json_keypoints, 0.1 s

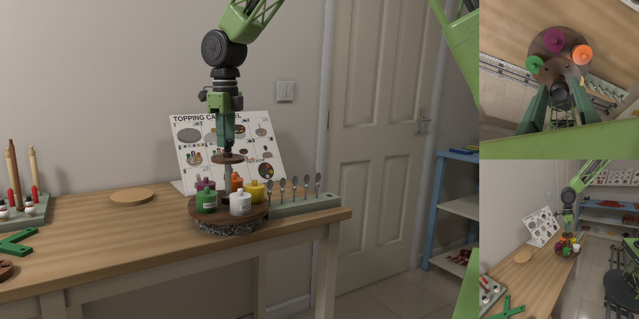R 729 57 216, 0 0 -100, 27 -96 0, 40. Base. Camera 154 669 376, 64 -74 -23, -76 -65 0
{"arm": {"points": [730.0, 57.0, 336.4, 721.3, 86.0, 216.4, 737.5, 27.9, 216.3]}, "base": [0.0, 0.0, 0.000]}

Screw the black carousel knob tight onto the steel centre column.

{"arm": {"points": [727.8, 57.2, 336.4, 720.0, 86.1, 216.3, 736.7, 28.1, 216.4]}, "base": [0.0, -0.1, 0.000]}
